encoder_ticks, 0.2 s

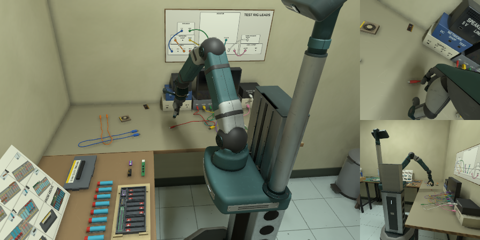R joints 74 30 107 31 30, 232 -476 903, 20 40 -90, -15 -89 -43, 25, tips 16 19 107, 16 74 108, 6 43 75. Torso joints 606. Base. Camera 350 765 1633, -10 -85 -51, -99 11 2
2885,2384,3261,2396,2391,25,16,19,107,16,74,108,6,43,75,606,0,0,2048

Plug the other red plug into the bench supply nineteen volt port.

2886,2427,3190,2531,2674,13,17,25,106,17,68,107,6,44,74,606,0,0,2048
